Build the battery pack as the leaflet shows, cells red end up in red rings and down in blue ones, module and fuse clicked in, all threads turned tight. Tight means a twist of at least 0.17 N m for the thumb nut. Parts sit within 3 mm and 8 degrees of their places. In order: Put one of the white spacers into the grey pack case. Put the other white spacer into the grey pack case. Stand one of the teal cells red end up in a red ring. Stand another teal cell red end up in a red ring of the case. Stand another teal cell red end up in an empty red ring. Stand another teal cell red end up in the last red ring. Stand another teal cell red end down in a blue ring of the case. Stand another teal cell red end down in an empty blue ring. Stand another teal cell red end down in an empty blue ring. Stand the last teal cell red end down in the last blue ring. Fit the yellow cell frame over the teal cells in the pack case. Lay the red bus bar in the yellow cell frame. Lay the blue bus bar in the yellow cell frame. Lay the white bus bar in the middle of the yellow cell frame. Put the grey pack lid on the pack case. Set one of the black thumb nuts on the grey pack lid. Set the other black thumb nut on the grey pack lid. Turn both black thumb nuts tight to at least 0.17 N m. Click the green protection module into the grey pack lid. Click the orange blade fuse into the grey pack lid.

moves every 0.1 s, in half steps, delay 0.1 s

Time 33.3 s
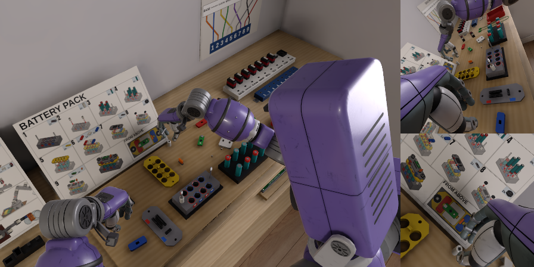C547 R478699431500600500416500555022t515528624i524565626m506565625r490540566e567671397 L456673337500600500470500405019t515470624i524437625m506436625r490460566e459665255

R496540512
R496538508
R498532504
R500522502
R500514500t500503500i500497500m500497500
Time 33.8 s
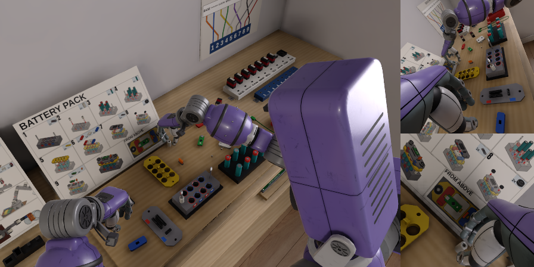C547 R477708433500600500416500555022t515528624i524565626m506565625r490540566e566673395 L456673337500600500470500405019t515470624i524437625m506436625r490460566e459665255

R500508500t500505500i500494500m500495500
Rm500495500
R500502500t500504500i500494500m500495500
Rt500504500i500494500m500495500
Rt500504500i500494500m500495500
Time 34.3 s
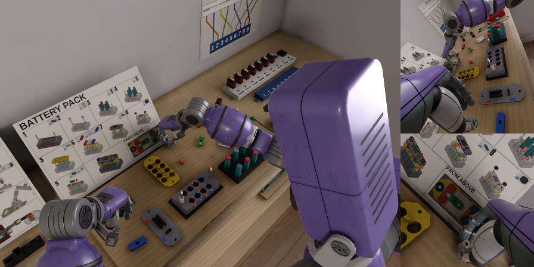C547 R477709433500600500416500555010t515534624i524558626m506559625r490540566e567674395 L456673337500600500470500405019t515470624i524437625m506436625r490460566e459665255

Rt500499500i499499500m500495500
Ri499500499m500495500
Rt501505499i499495499m500499499
Rt501512497i499493498m500499498r500500498
Rt501513497r500500497
